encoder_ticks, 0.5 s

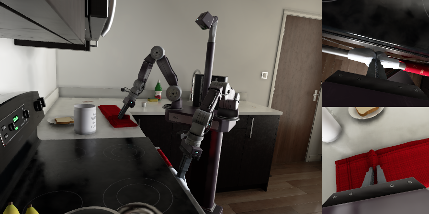R joints 70 20 141 114 17 -143, 252 -497 943, 40 -31 -86, -62 -79 0, 12. L joints 0 66 54 14 50 -53, 618 137 872, 18 -19 -96, -70 -71 1, 5. Torso joints 669. Camera 1478 472 1354, -86 -46 -20, -48 87 7
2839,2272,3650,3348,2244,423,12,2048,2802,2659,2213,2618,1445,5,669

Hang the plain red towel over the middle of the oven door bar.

2896,2160,3674,3142,2353,601,7,2047,2699,2629,2188,2736,1495,4,670
